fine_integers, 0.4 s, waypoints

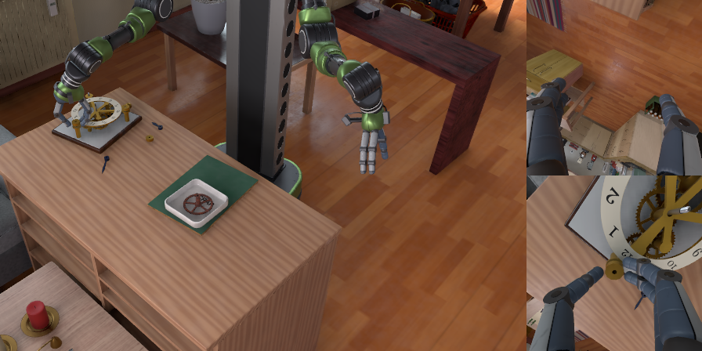R 637 -285 885, -1 0 -100, -74 68 1, 28, tips 0 -24 145, 12 20 147, -12 21 147. L 532 685 1057, 33 34 -88, -94 6 -33, 126, tips 0 75 145, 12 -74 147, -12 -74 147. Base. Camera 1762 930 2073, -67 -32 -67, -46 89 4
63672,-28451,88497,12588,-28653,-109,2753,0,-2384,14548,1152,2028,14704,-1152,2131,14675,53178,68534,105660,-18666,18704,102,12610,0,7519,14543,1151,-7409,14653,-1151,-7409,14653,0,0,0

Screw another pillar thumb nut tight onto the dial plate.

63746,-28505,88604,17283,-26213,19,1303,0,-1473,14334,1152,1173,14502,-1152,1305,14486,53154,68544,105677,-18673,18707,96,12610,0,7519,14543,1152,-7410,14652,-1151,-7410,14652,8,-9,-3
